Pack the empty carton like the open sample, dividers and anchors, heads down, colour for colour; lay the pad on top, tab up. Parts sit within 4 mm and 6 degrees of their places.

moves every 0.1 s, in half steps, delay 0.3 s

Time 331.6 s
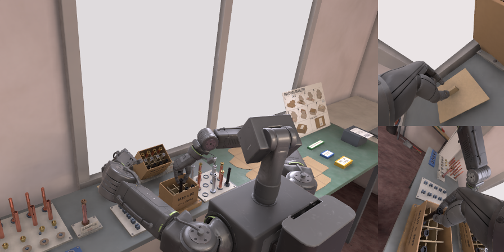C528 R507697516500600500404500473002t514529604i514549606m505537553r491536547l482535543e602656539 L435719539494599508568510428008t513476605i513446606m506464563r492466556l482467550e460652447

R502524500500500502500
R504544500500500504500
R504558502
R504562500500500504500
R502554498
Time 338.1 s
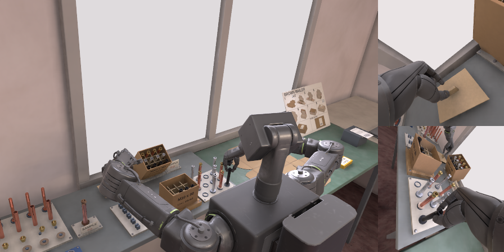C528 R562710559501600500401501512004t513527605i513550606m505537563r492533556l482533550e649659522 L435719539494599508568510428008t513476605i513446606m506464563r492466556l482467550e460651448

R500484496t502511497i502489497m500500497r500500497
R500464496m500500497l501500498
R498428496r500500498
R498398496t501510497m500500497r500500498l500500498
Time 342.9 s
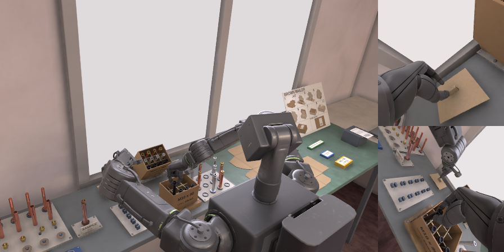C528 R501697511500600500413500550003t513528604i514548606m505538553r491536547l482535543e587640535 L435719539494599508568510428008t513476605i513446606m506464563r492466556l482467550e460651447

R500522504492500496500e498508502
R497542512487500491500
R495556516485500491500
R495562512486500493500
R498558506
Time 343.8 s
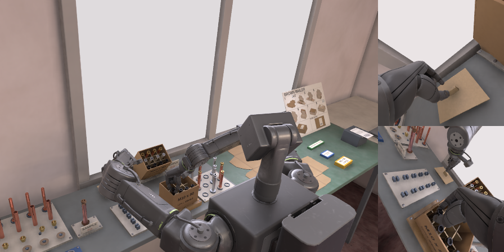C528 R500708513506599491414510549003t513528604i514548606m505538553r491536547l482535543e586646536 L435719539494600508568510428008t513476605i513446606m506464563r492466556l482467551e460651447

Rt500498500i500501500
Rt500497500i500501500
Rt500497500i500502500
Rt500495500i500503500
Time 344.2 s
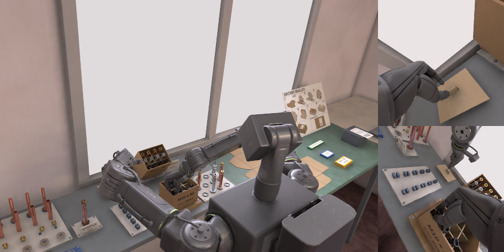C528 R500712513506599491414510549004t513527604i513550606m505538553r491536547l482535543e586648537 L435719539494599508568510428008t513476605i513446606m506464563r492466556l482467551e460651447

Ri500504499
Rt500494501i500504500
Rt500493501
Ri500504501
R502490494t500492501
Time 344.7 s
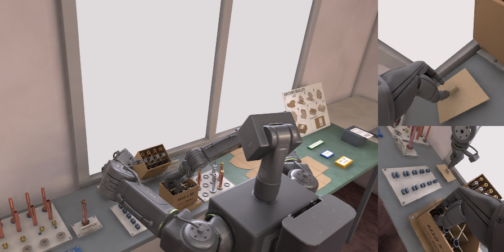C528 R500712513506599491414510549005t513527604i514551605m505538553r491536547l482535543e586648537 L435719539494600508568510428008t513476605i513446606m506464563r492466556l482467550e460651447

R505478490
R505456490t499492501e506472498
R506438494t499491500i499507500m500500501r500500501l500500501e508462497
R511434511502496500500i499506500m500499505r500499504l500499503
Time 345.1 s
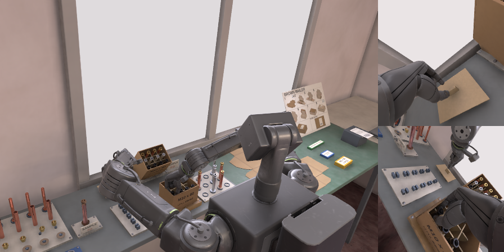C528 R500712513506599490414510550008t514525604i514553605m505538553r491536547l482535543e586648537 L435719539494600508568510428008t513476605i513446606m506464563r492466556l482467550e460651447

R518440533502490502500i499502500m500498506r500499503
R532456568504480502500t500503500i500498500m500499506r501498503l501498503
R546470599506472504500t500506500m500500502r501498503l501499503
R555480622508466506500t500506500m500500502
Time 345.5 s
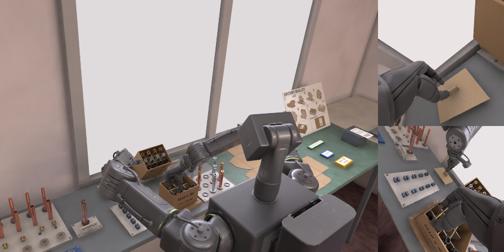C528 R501704513506599491413509549020t512516605i513559606m505537555r491535549l481535544e587643536 L435719539494599508568510428008t513476605i513446606m506464563r492466556l482467551e460651447

R558488630508464506500t500504500m500500502r500500502
R558496630508464506500l500500502e580524499
R558502626508466506500m500500502r500500501e566524496
R551510613508472506500r500500501
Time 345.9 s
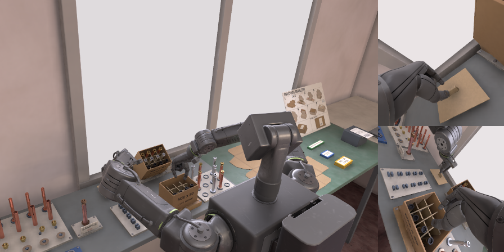C528 R507698527505600494407507537015t512519605i513557606m506536560r492533553l482533548e601643538 L435719539494599508568510428008t513476605i513446606m506464563r492466556l482467550e460651447

R544516597508478504500
R532518570506486502500r500501501
R521518543
R511512521
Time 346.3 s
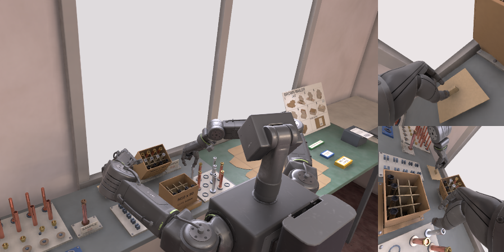C528 R517698548501600498402502518013t513521605i513557606m506536562r492533554l482533550e613647537 L435719539494599508568510428008t513476605i513446606m506464563r492466556l482467550e460651447

hold
hold
hold
hold
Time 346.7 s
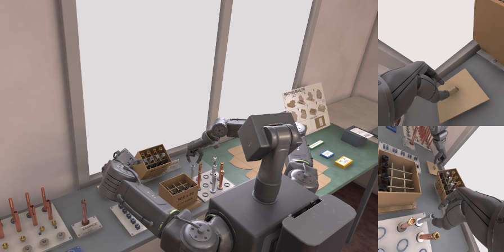C528 R521701558500600500401500512013t513521605i513557606m506536562r492534555l482533550e616650537 L435719539494599508568510428008t513476605i513446606m506464563r492466556l482467550e460651447

hold
R498498496
hold
hold
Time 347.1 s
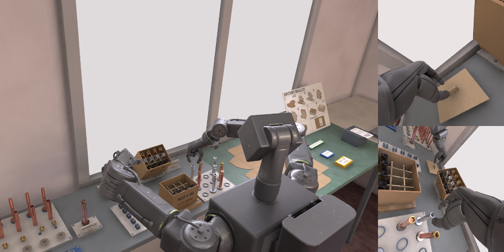C528 R521701559500600500401500512013t513521605i513557606m506536562r492534555l482533550e616650537 L435719539494599508568510428008t513476605i513446606m506464563r492466556l482467550e460651447

hold
hold
R498508496
R498522496
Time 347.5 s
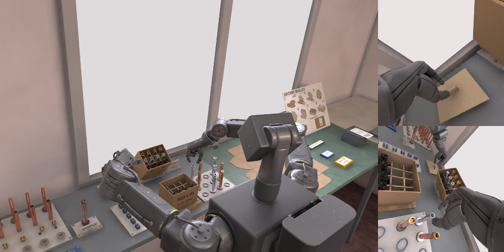C528 R521701559500600500401500512013t513521605i513557606m506536562r492534555l482533550e615650537 L435719539494599508568510428008t513476605i513446606m506464563r492466556l482467550e460651447

R498536498
R500542498
R500538498
R500528498
